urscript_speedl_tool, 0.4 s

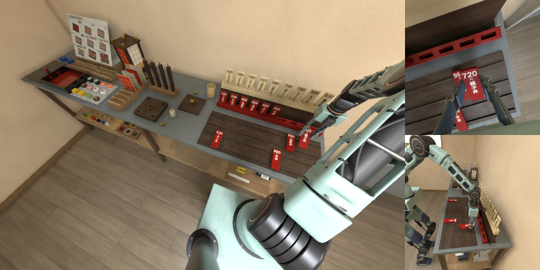R 571 619 394, 0 100 -2, 91 -1 -42, 41. Base. Camera 718, 0 85 53, 100 0 0

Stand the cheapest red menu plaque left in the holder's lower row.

speedl(in_tool([0.025, -0.085, -0.060, -0.02, 0.71, 0.18]), a=5)
rq_move(197)
set_base([0.000, 0.000, 0.000])
